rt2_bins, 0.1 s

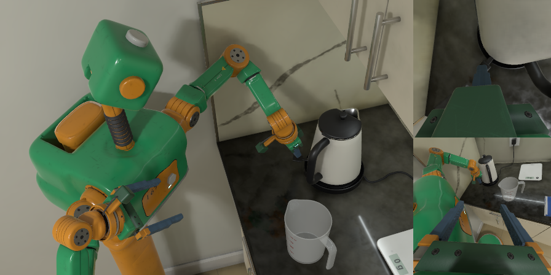R 207 -63 393, 16 84 -51, 85 -38 -36, 80. L 275 438 66, 8 36 -93, 88 -47 -11, 0. Camera 677 -458 1213, -44 52 -73, 83 55 -11

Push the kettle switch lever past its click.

0 128 128 128 128 128 128 0 128 128 123 128 128 128 255
